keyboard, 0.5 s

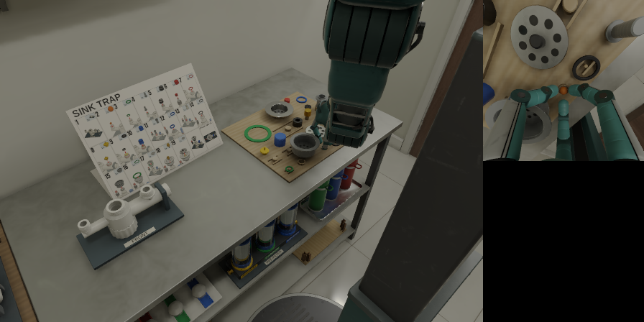R 276 747 898, 0 100 0, 73 0 -68, 21, tips 0 -19 152, 16 9 152, -16 9 152. Base. Camera 783, -1 68 73, 100 2 0

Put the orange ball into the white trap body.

> f9
